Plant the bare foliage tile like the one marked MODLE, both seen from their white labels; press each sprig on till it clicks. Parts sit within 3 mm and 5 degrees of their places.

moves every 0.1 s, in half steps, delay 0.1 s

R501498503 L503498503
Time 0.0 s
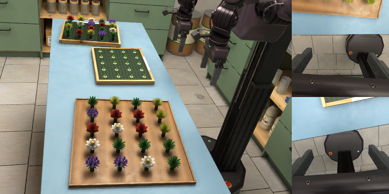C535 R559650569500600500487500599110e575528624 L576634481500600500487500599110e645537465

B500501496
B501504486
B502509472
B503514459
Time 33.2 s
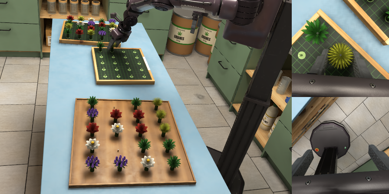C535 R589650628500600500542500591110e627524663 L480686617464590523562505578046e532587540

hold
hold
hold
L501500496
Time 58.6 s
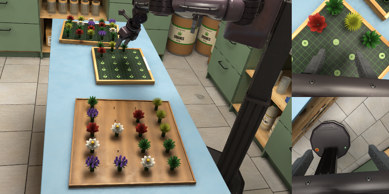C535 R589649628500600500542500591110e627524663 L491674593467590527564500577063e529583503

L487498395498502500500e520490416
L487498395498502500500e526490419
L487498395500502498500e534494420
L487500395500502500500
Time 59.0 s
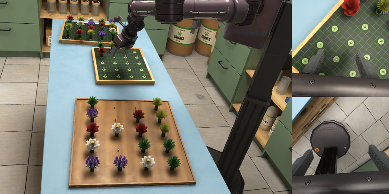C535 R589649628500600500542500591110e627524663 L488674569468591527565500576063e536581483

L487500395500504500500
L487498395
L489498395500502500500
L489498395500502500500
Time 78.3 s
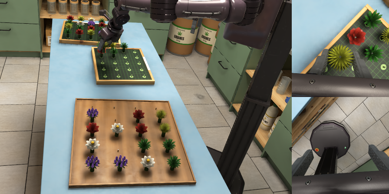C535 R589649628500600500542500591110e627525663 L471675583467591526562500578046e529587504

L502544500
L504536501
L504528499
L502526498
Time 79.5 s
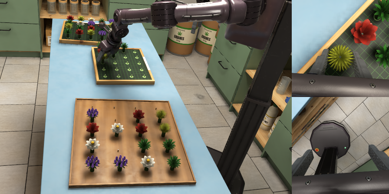C535 R589650628500600500542500591110e627525663 L471687583466590527562500578046e529592506

hold
hold
hold
L502490500500500500513
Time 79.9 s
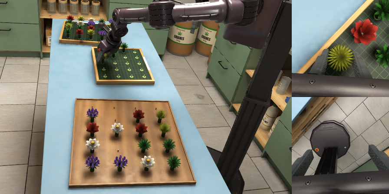C535 R589649628500600500542500591110e627525663 L471687583467591526562500578046e529592506

hold
hold
hold
hold
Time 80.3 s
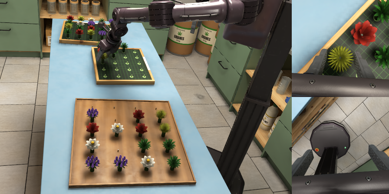C535 R589649628500600500542500591110e627524663 L471685583466590526562500578059e529591506

hold
L504500499
L502486498
L503470496
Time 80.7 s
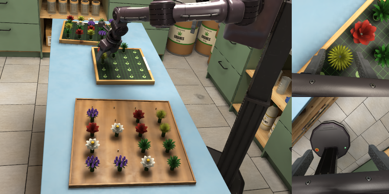C535 R589649628500600500542500591110e627525663 L471684583467591526562500578059e529591505

L510452487
L516440472
L529454444e513474439
Re496500499 L542480417500502500504e524480419
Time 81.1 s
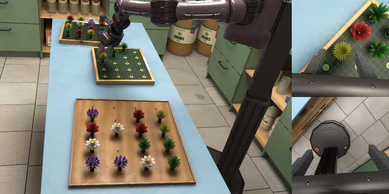C535 R589649628500600500542500591110e627524663 L474674576467591526562500578059e531586495

L548496404
L549500402500504500500
L548498404
L548500406498502498500
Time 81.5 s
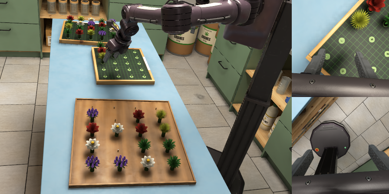C535 R589649627500600500542500591110e627524663 L485673555467590527564500577063e541584474

L548500408500504498500
L548500408500504500500
L548498406
L548498406500502500500
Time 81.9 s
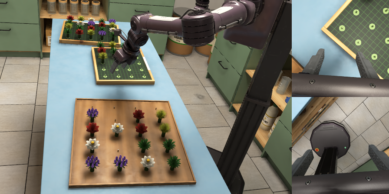C535 R589649627500600500542500591110e627524663 L495673533468591528565500576063e557583457

L548500406500504500500
L550500406
L548498406500502500500
Re496502499 L548498406500504498500e591496469
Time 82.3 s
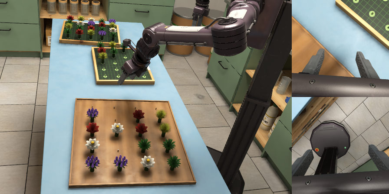C535 R589649627500600500542500591110e627524663 L506673512468590528567500574063e578581445

L548500408e590498477
L548502408500502500500e585494484
L548506406498502500500
L548512408498504500500
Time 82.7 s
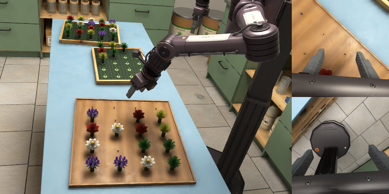C535 R589649627500600500542500591110e627524663 L516674491469591529569500573063e599579441

L542516421
L534516436500502500500
L525512453500502500500
L517508470500502500500
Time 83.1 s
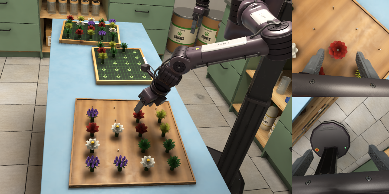C535 R589649627500600500542500591110e627524663 L523678476470591530571500571063e607576441

L510504487
hold
hold
L502496500
L500498502
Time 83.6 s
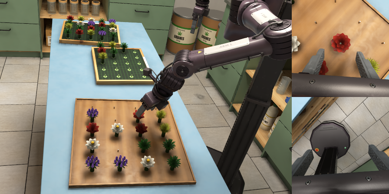C535 R589649628500600500542500591110e627524663 L524678474470591530571500571063e608576442

L495510509e488514498
L485524518e472514496
L481536521e454512499
L481544521e449516501
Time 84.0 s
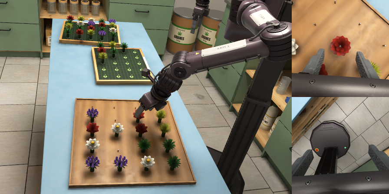C535 R589649627500600500542500591110e627525663 L522682476470591530571500571063e602578441

L487536516
L497524508
L502510502
hold
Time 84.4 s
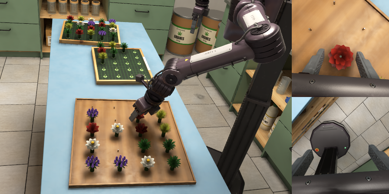C535 R589649627500600500542500591110e627524663 L519690479471591530571500571063e597580441

hold
L502498502500500500470
hold
L502498500
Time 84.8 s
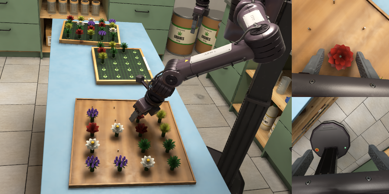C535 R589649628500600500542500591110e627524663 L519690479470591530571500571063e596580442

hold
hold
hold
hold
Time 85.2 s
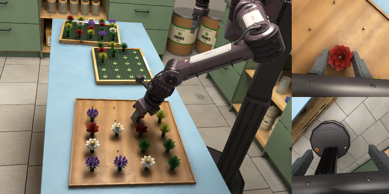C535 R589649627500600500542500591110e627524663 L519690479470591530571500571046e597580442

hold
L502482500
L502460502
L503436507
L504418517
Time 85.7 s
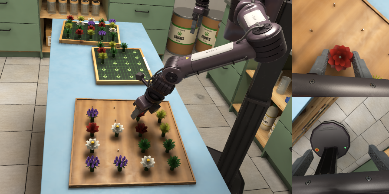C535 R589649627500600500542500591110e627524663 L519684479470591530571500571046e601578441

L501426547
L499448579e490510499
L495472600500498500500
L494490608
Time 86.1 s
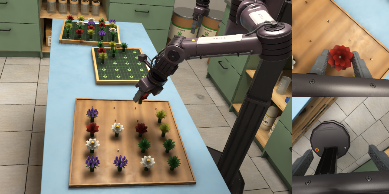C535 R589649628500600500542500591110e627525663 L518670492470591530570500571046e600579441

L496500611500498500500
L498500609
L500498607502498500500
L498498607
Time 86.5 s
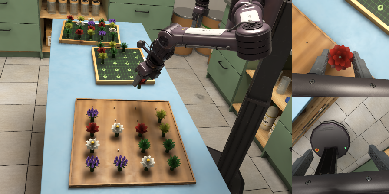C535 R589649628500600500542500591110e627525663 L517670516470591529569500572046e582581444

L498498609500498502500
L498498609
L496498609500498500500
L496498609500496500500e393504579
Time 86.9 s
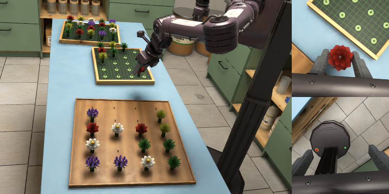C535 R589649628500600500542500591110e627524663 L516670540469591529568500573046e559583456

L498498607e402502591
L498496609500498500500e412504600
L500498609e424504606
L498498609500498502500e433504609
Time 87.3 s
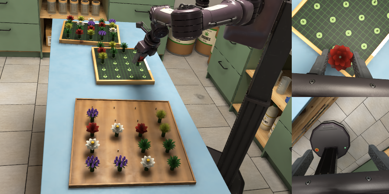C535 R589649628500600500542500591110e627524663 L515670565469591528566500575046e539584477

L496498609e445506611
L498500607502498500500e461506612
L498498607502496500500
L498496607
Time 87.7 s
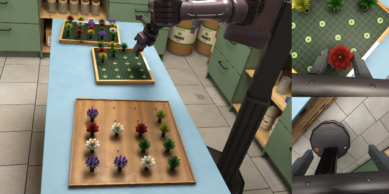C535 R589650628500600500542500591110e627525663 L513671589468591527565500576046e529585502

L498498607500498500500
L499498603e498504607
L499498593500498500500
L497498576
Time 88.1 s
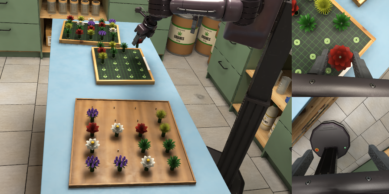C535 R589649628500600500542500591110e627524663 L512670613468591526564500577046e529586526

L498498554502498502500
L501496535
L502498514502498500500
hold
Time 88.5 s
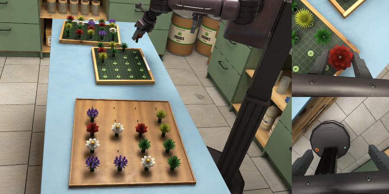C535 R589650628500600500542500591110e627524663 L512671624467591526562500578046e530588535

hold
hold
hold
hold
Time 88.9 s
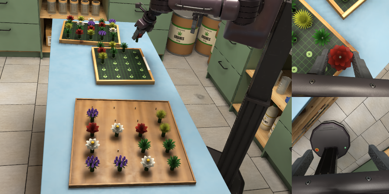C535 R589649628500600500542500591110e627524663 L512671624467591526562500578046e530588534

hold
L501498496
hold
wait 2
L500524500
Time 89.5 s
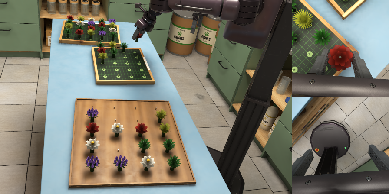C535 R589649628500600500542500591110e627524663 L512671624467591526562500578046e530588534

L498550502
L498554500e506526511
L498546498e506518513
L500536498500500500500
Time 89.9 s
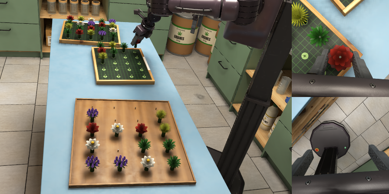C535 R589650628500600500542500591110e627524663 L511682625467591526562500579046e531593536

L503528496
L502526498
L500528498
L503526496
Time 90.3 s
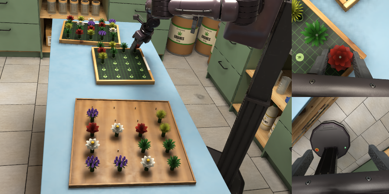C535 R589649628500600500542500591110e627524663 L511687625466590526562500579046e532595537

L501534496
L501536496
L501532496
L503514496
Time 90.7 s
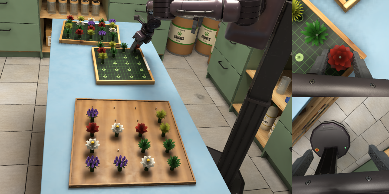C535 R590649627500600500542500591110e627525663 L511687625465590527562500579046e532596537

L503494496
L503490496
L502488498
hold
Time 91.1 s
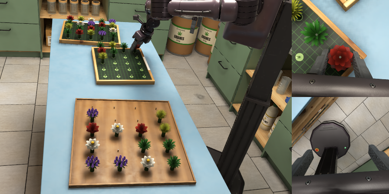C535 R589650628500600500542500591110e627525663 L511687625467591526562500578046e532596536

hold
L502490498500500500513
L502490498
hold
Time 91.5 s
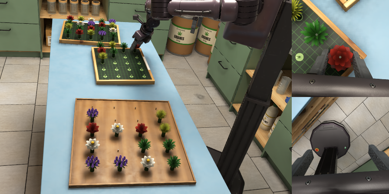C535 R589649628500600500542500591110e628524663 L511687625467591526562500579047e532596536

hold
L503498494
L501488496e499490504
L501470494e496480499
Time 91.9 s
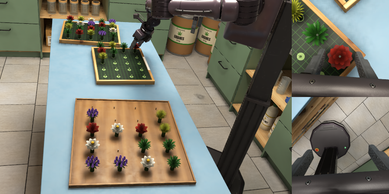C535 R589649628500600500542500591110e627524663 L511684625467591526562500578059e532594536

L501452482e490472482
L501442464
L498458429500502500500
L498482401500502500504
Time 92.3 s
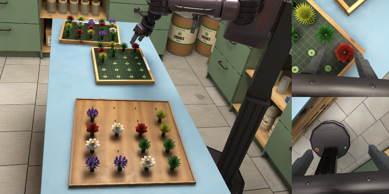C535 R589650628500600500542500591110e627524663 L511674616467591526562500578059e529588527

L496494388500502500500
L496500388e501488395
L496500390500502500500e511486397
L498500393e519490396
